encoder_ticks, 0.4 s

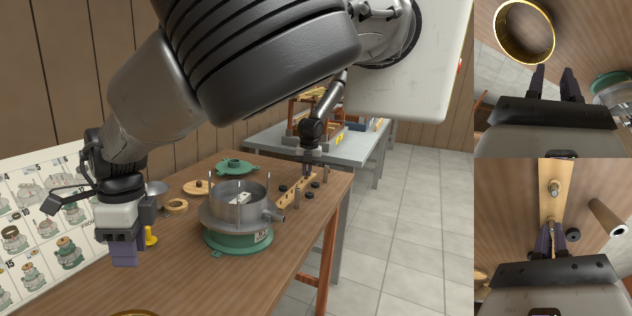R joints 67 59 -124 118 47 -52 -30, 305 -309 47, 0 0 -100, -95 -30 0, 8. L joints 93 95 -123 116 76 -64 56, 305 521 190, -1 0 -100, 53 -85 0, 30. Torso joints 435. Base. Camera -71 789 505, 50 -79 -34, -84 -54 1
2816,2723,634,3387,2584,1452,1706,8,3101,3133,652,3365,2910,1325,2681,30,435,0,0,2048

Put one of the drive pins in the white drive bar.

2816,2723,634,3387,2584,1453,1705,0,3101,3133,652,3365,2910,1326,2681,30,435,0,0,2048
